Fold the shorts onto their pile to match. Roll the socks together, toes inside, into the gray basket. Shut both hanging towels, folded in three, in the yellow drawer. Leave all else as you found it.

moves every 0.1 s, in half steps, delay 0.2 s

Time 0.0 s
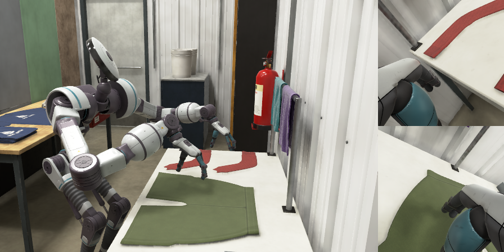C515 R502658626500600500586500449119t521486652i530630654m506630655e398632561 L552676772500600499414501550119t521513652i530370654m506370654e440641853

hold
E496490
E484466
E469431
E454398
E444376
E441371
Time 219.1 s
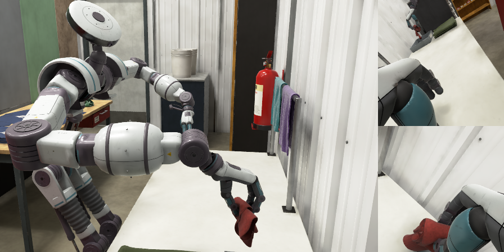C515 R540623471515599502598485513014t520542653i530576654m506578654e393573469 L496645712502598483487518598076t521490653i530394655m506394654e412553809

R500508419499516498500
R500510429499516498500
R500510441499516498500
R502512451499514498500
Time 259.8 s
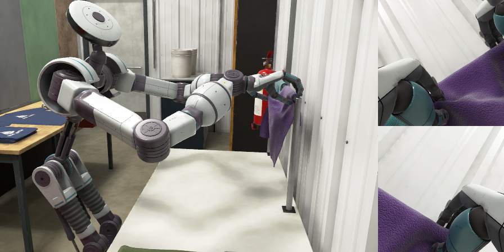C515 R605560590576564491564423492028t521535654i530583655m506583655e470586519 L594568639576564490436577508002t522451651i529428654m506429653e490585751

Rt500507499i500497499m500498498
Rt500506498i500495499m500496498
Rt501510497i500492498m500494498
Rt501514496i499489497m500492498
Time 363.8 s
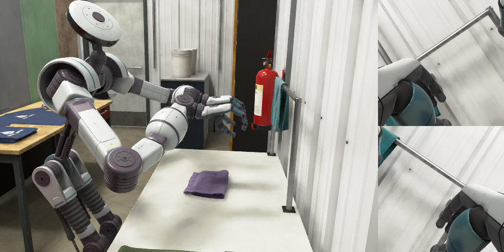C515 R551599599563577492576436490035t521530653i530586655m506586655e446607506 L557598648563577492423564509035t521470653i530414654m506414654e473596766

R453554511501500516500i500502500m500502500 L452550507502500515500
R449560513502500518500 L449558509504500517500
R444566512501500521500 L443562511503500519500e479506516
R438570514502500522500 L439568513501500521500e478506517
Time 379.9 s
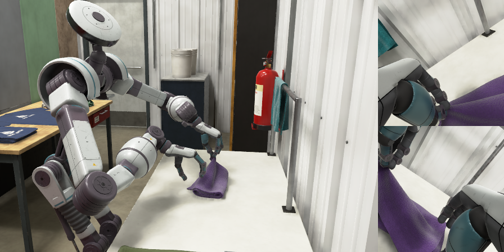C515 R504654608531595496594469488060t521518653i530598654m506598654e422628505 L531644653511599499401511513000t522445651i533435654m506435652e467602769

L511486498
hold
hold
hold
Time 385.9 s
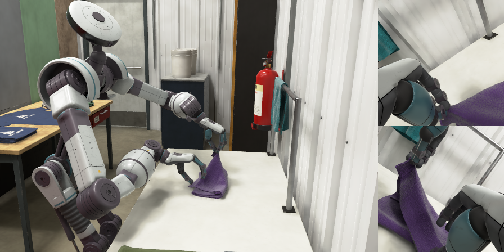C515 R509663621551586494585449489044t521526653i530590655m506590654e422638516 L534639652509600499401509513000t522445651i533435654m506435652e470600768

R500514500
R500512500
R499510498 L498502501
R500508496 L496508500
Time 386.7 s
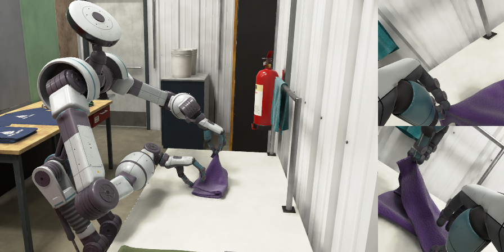C515 R508667621551586494585449489040t523530653i530590655m506590654e421638516 L533640652510600498401510513000t522445651i533435654m506435652e469601768

R490504485t498492501 L484526501500500496500
R489504483t498491501 L481528500500500496500e485508507
R488506481t497491501 L479530501500500496500e484508508
R487506480t497491501 L478532502498500494500e482512509
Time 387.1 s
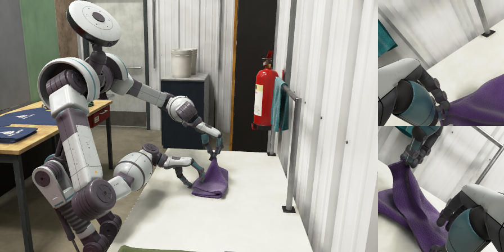C515 R506667618551586494585449489040t523530653i530590655m506590654e419638514 L530645652512599498402512512000t522445651i533435654m506435652e467603769

R485506476t497491501 L476536503500500493500e478518510
R485506476t497490501 L473536503499500491500e478518510
R487506475 L473530503499500491500e475516509
R485508476t497490501 L471536502500500493500e475518509
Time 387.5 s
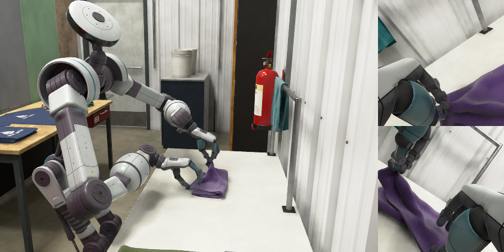C515 R504667615551586494585449489041t522528653i530590655m506590654e416636510 L526652653516599498402516512000t522445651i533435654m506435652e463606771

R486506474t496489501 L473532503499500491500e477516508
R485508476 L475532502498500494500
R488508477 L476528503498500494500
R490508480t496489500 L478524502498500494500
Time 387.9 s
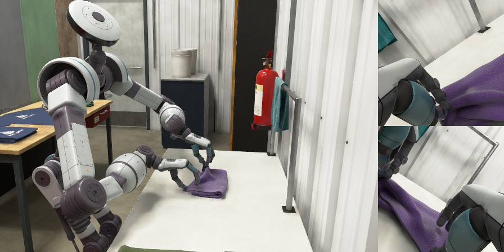C515 R501667610551586495585449489043t522527653i530590655m506590654e412634506 L520658653522597497403523512000t522445651i533435654m506435652e458609772

R490508480e489486483 L479522501501500494500
R490508480 L482522502500500496500
R494508483t496489501 L487518501500500496500
R495510489 L491512501
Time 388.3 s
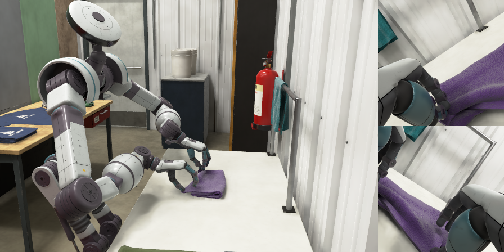C515 R499667607551586495585449489044t522526653i530590655m506590654e410631503 L516663654526596497404526512000t522444651i533435654m506435652e454612774

hold
hold
hold
hold
hold
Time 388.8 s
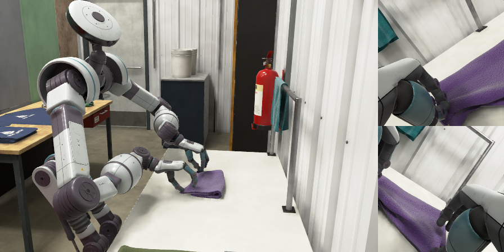C515 R498667606551586495585449489043t522526653i530590655m506590654e409630501 L514665654528596496405528512000t522444651i533435654m506435652e452613774

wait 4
Rt496489501
hold
hold
Rt496488501
hold
hold
hold
Rt495488501 L500502500
hold
hold
R500510496
Rt496488500
hold
hold
Rt496488500
hold
Rt496488500
hold
R501510497498500504500t499498501i500499500m500498500
R502512496500500514500t500501500i500497499m500499500
R505512497501500521500t500498501i500498500
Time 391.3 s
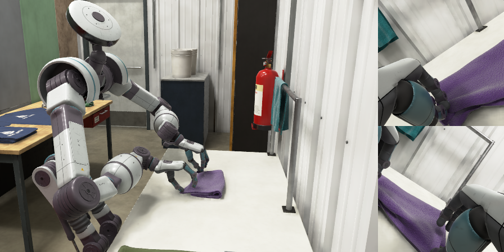C515 R498667605551586495585449489044t521526653i530590655m506590654e409630501 L514665654528596496405528512000t522444651i533435654m506435652e452613774

R508512497502500525500t500500501m500498500
R506512498502500525500t499500500m500499500e526488500
R506512498502500525500t500507499i500494499m500496499
R505512497502500525500t499499501i500497500m500498500
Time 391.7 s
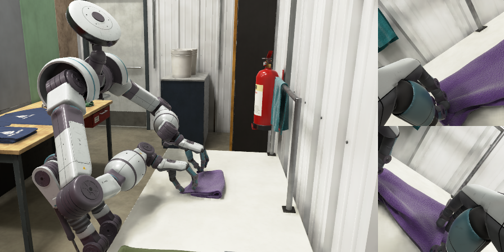C515 R498668605538592496592462489036t522531653i530588655m506588654e411629501 L514665654528596496405528512000t522444651i533435654m506435652e452613774

R505512497502500525500t500499501i500498500m500499500
R503510498502500525500t500505499i500495499m500497500
R502512499503500527500t500514496i500488497m500493498
R504510500504500521500t502523493i500482495m500490497
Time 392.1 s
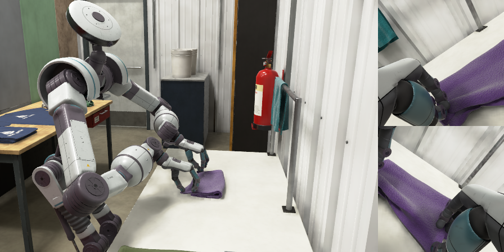C515 R498669605522598497597478488028t523536652i530584654m506586654e416627501 L514665654528596496405528512000t522444651i533435654m506435652e452613774

R506506498502500511500t502520493i499484495m500491497
R503506498t502516494i499487496m500493498
R503504498t501511496m500495500
R505504497499500498500t502513495i500488496m500495500
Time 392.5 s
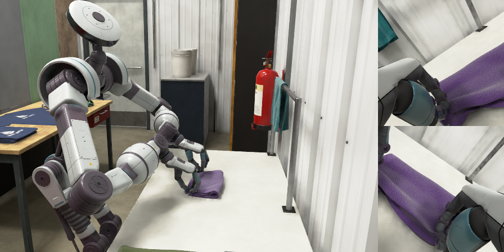C515 R499670605511599499599489488000t523553647i529571651m506576651e419626502 L514665654528596496405528512000t522444651i533435654m506435652e452613774

R506504498t502510497m500496500
R506504498499500498500t502512496i500488496m500496500e503496498
R506502498501500497500m500496500
R506504498500500496500t502514494i500485495m500496499
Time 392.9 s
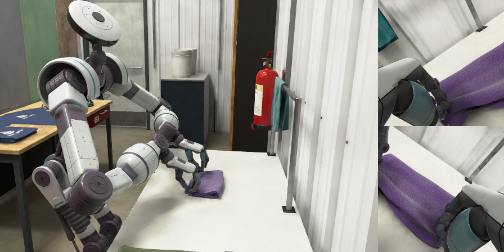C515 R499670605511599499599489488000t522557647i529569651m506570651e420626502 L514665654528596496405528512000t522444651i533435654m506435652e452613774

R504504500500500496500m500496499
R504504500500500496500t503516493i499484494
R506504498498500494500t503517493i499483493m501497499
Rm501497499
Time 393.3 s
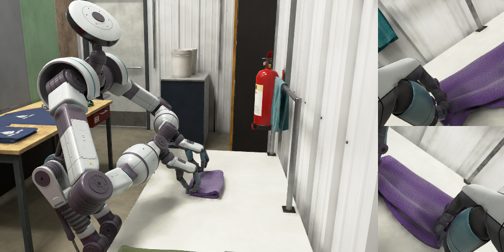C515 R501670605514599499598486488000t522557648i530569652m506566651e420625502 L514665654528596496405528512000t522444651i533435654m506435652e452613774

Rt503518492i499482493
Ri499482493m500497499
hold
Rt504518492i500481492m500497499
Rt503519492
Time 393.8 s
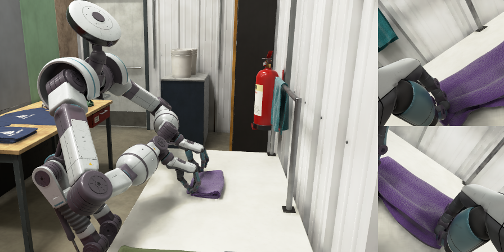C515 R501670605517599498598483488000t522558648i530569653m507565650e419626502 L514665654528596496405528512000t522444651i533435654m506435652e452613774

hold
R500502500t503519491i498480492m500496499
R502496499501500497500t503519491
R503488498500500496500
R503480498498500494500t504520491i502478491m500496499
R504472500499500491500m500496498
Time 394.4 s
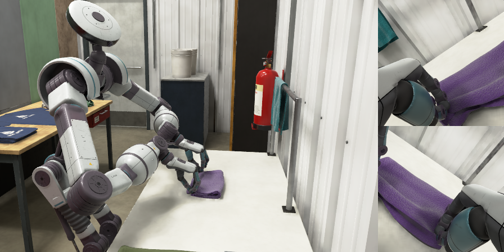C515 R501670605517598498598482488000t521558649i527569654m506564651e419626502 L514665654528596496405528512000t522444651i533435654m506435652e452613774

R506472501499500491500t504521490m500495498
R504476500498500494500e508494497
R503486501t504519491i493486493e509494499
Rm501494497e504496500
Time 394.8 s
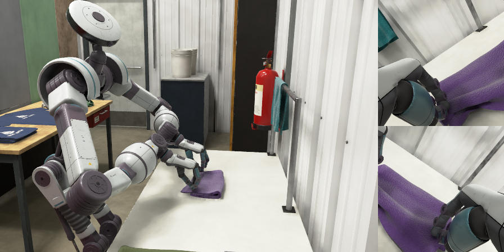C515 R503665605523597498597477488000t521561648i536562653m506564652e419625501 L514665654528596496405528512000t522444651i533435654m506435652e452613774

Ri495485492
Ri498482492
Rt506515492i499483492m501494497
R498500501t505511494i500487494m500496498
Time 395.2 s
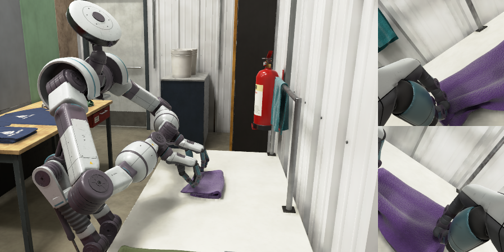C515 R503663605524597497596476488000t518562648i530565653m505565652e420624501 L514665654528596496405528512000t522444651i533435654m506435652e452613774

R496502505501500502500t503493500i501501499m499508501
R494502509500500504500t501471504i500521503m498520503
R492502510500500507500t501466505i502527503m499522503
R490500511501500509500t501469504i500523502m501519502
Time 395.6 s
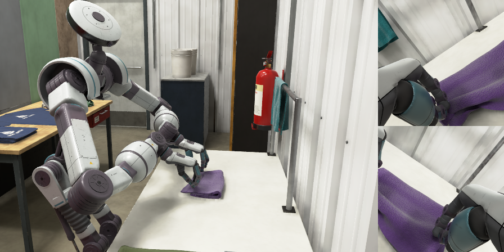C515 R503663605523597497596476488000t519561647i532565653m505566652e420625501 L514665654528596496405528512000t522444651i533435654m506435652e452613774

R487502513501500509500m501510500
R485502514501500509500i498503499
R486502516501500509500t501498500i499500499m501501499
R488502515502500511500t501500501
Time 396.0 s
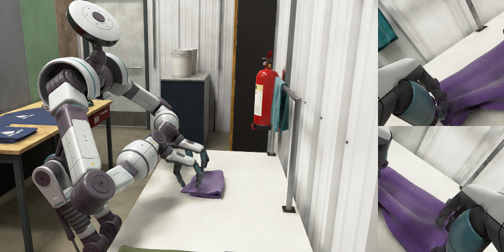C515 R500664607518598498598482488046t520525652i532592656m505592655e422626503 L514665654528596496405528512000t522444651i533435654m506435652e452613774

R490502514501500509500m501499500
R490502511501500509500
R492502510500500507500t501501501i499499500m500499500
R493506507t501501500
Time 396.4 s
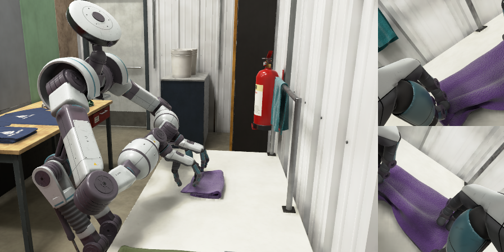C515 R497664610512599499599488488049t521524653i531592655m506592655e423627505 L514665654528596496405528512000t522444651i533435654m506435652e452613774

R496514505501500502500e501500502
R498520501
R502522499
R500522500
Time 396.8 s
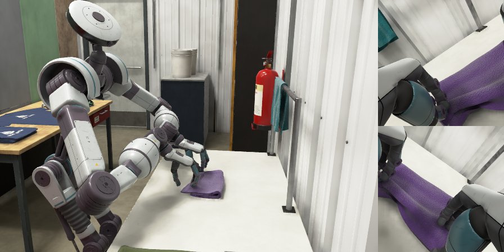C515 R496665612508600499599492488047t521525653i530591655m506592655e424628507 L514665654528596496405528512000t522444651i533435654m506435652e452613774

R500520500
R500516500
R500512500i500500499
R500510500t500503500i500498500m500497500
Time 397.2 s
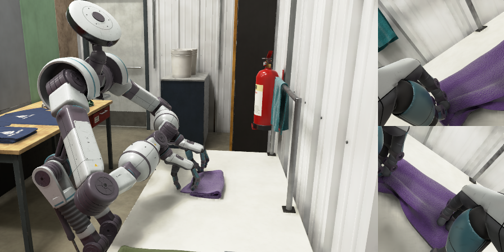C515 R496670612508600499599492488046t521525653i530591655m506592655e423629507 L514665654528596496405528512000t522444651i533435654m506435652e452613774

R502510499t500504500i500496500m500498500
R506510498t501511498i500491499m500496499
R508510497499500498500t502523495i500484496m500493498
R508510497t502523495i500485496m500492498
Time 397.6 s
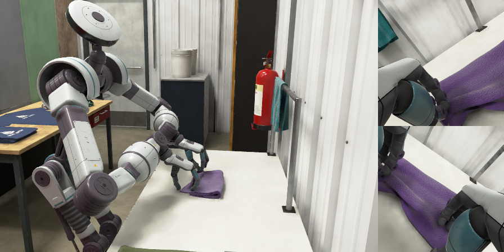C515 R496670612509600500599491488045t521525653i530590655m506590655e423629507 L514665654528596496405528512000t522444651i533435654m506435652e452613774

R504506500499500498500t502525492i500483495m501489497
R504504500499502498500t502518494i500487496m501490498
R504504500501500497500i500491498m500492499
R504504500500500496500t501508498i500492498m500494500
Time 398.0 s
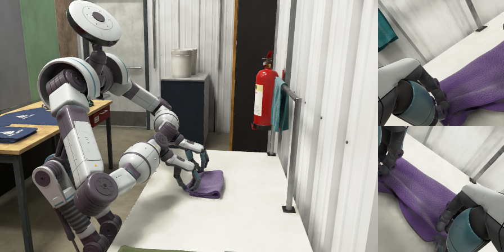C515 R498671612510600499599490488006t523551647i530572651m506582652e423629507 L514665654528596496405528512000t522444651i533435654m506435652e452613774

R506504498t500506498i500492498m500495500
R506504498500500496500t500508498i500491498m500495500
R506504498500500496500t500506499i499492499
R506504498500500496500t501510497i499490497m500496499
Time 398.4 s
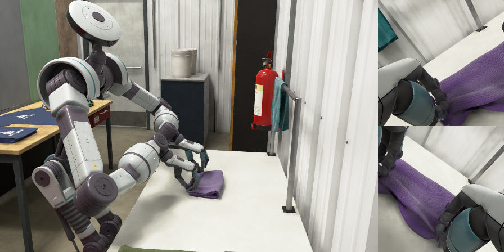C515 R498671612512599499599488488000t523555647i530569651m506574651e422630507 L514665654528596496405528512000t522444651i533435654m506435652e452613774

R506504498500500496500t501510497i499491497m500496500
R505504497498500494500t502513495i500488496m500495499e501498497
R505504497499500491500e498498497
R506506498499502491500t502518493i500485494m500493498
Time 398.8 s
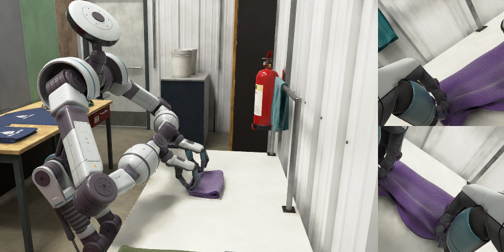C515 R500671612516599498598484488000t522554649i529567652m506571652e422630507 L514665654528596496405528512000t522444651i533435654m506435652e452613774

R504506500498500489500t502520492i499484493
R504506500498500489500m501493497
Rt503521491i499483493m501493497
Ri500482493m501492497
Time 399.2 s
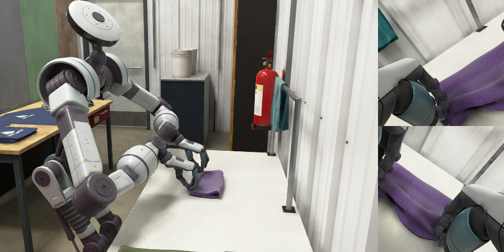C515 R501671611522598497597478488000t522555649i530567653m506569652e421630507 L514665654528596496405528512000t522444651i533435654m506435652e452613774

R502504499
Rt503521490i499481491m500493497
Rt503521490i498480491m500495498
hold
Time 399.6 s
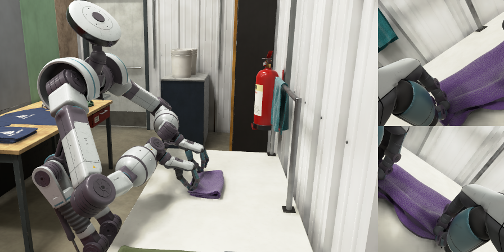C515 R501671611525597497596475488000t522556649i531567654m506565651e420630507 L514665654528596496405528512000t522444651i533435654m506435652e452613774

Rt503521490
Rm500497499
hold
R502498499t502521490
R504490500
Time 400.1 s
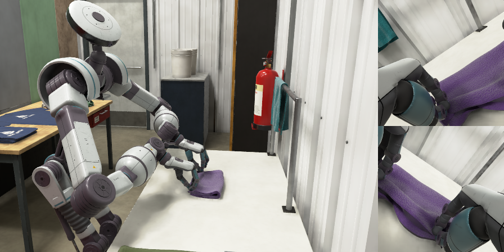C515 R501671611525597497596475488000t523556649i533566654m506562651e420630507 L514665654528596496405528512000t522444651i533435654m506435652e452613774

R504482500
R504476500
R504476500t503520491i495481492
R504480500
